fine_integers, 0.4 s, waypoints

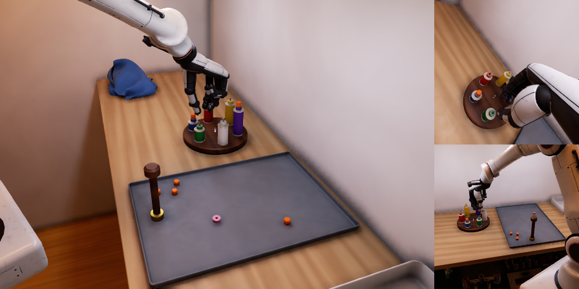R 741 54 140, -1 0 -100, 100 2 -1, 20, tips 21 46 177, 34 87 178, 9 86 178, -14 57 94, -31 55 85. Base. Camera 112 -676 603, 58 62 -53, 73 -68 1
74113,5438,14046,-21994,-22352,94,1956,2141,4585,17670,3359,8697,17844,948,8644,17794,-1383,5713,9367,-3058,5504,8461,0,0,0

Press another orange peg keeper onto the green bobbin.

71902,-4510,13783,-21991,-22349,109,1990,2152,4593,17671,3353,8748,17840,949,8621,17784,-1387,5721,9417,-3031,5512,8475,-16,-15,1
